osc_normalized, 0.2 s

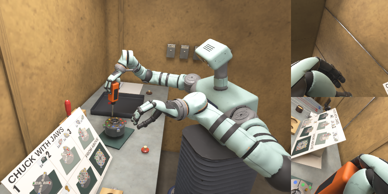R 607 -179 270, 6 6 -100, 86 51 9, 35, tips 9 7 104, 16 55 105, 0 55 105. L 592 320 385, 81 12 -58, -54 -25 -81, 20, tips 13 -23 105, 17 -56 105, 3 -55 105. Base. Camera 711 770 678, -26 -87 -41, -96 26 6

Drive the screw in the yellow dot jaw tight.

[0.002, 0.003, 0.008, 0.000, 0.000, 0.000, 0.50, 0.000, 0.000, 0.000, 0.000, 0.000, 0.000, 0.000, 0.000, 0.000, 0.000, 0.000, 0.000, 0.000, 0.000, 0.000, 0.51, 0.000, 0.000, 0.000, 0.000, 0.000, 0.000, 0.000, 0.000, 0.000, 0.000, 0.000, 0.000]
